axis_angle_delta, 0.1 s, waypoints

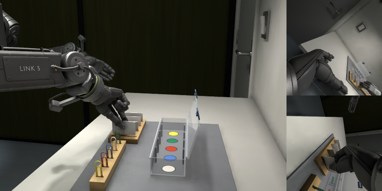R 537 -115 52, 57 -5 -82, 8 100 0, 0, tips 13 35 104, 20 46 106, 6 45 105, -8 34 53, -18 33 48. L 400 286 128, 34 -94 -8, -85 -34 41, 81, tips 13 10 103, 18 -89 104, 3 -89 105, -11 -90 102, -24 -88 86. Base. Camera 641 -791 302, -7 97 -25, 100 7 -1

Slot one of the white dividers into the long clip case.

right position: 0.0 0.0 2.2; thumb: 0.1 0.7 -0.3; index: 0.0 -0.3 -0.1; middle: -0.1 -0.3 -0.2; ring: 0.0 0.0 0.0; little: 0.1 0.0 -0.1
left position: -0.1 0.0 0.0; rotation: 0.19 -0.98 0.08 0.1
base: 0.0 0.0 0.0
